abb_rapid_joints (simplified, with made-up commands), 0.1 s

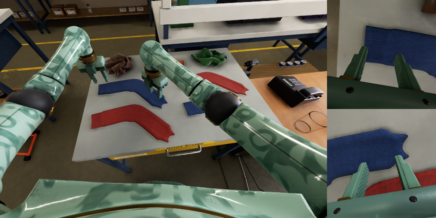R joints 67 -14 -52 51 81 -124 132, 539 61 860, 0 0 -100, -63 -78 0, 46. L joints 65 27 -34 55 86 -124 64, 611 352 861, 0 0 -100, 22 -98 0, 46. Torso joints 303. Base. Head 3 57. Camera 150 4 1325, 54 3 -84, 5 -100 0
T_ROB_R: MoveAbsJ [67.5,-13.6,-52.5,51.2,81.2,-124.0,131.5], v10, fine, tool0;
T_ROB_R: g_MoveTo 45.9;
T_ROB_L: MoveAbsJ [64.8,27.5,-33.7,54.8,86.0,-123.7,63.7], v10, fine, tool0;
T_ROB_L: g_MoveTo 45.8;
Set_torso [302.9];
Set_base [0.0,0.0,0.0];
Set_head [2.8,57.2];

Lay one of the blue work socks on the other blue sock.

T_ROB_R: MoveAbsJ [66.8,-13.5,-50.0,55.4,81.7,-129.4,135.4], v200, fine, tool0;
T_ROB_L: MoveAbsJ [64.8,29.2,-33.6,59.4,89.3,-126.9,67.4], v200, fine, tool0;
Set_torso [279.6];
Set_base [0.1,0.1,0.0];
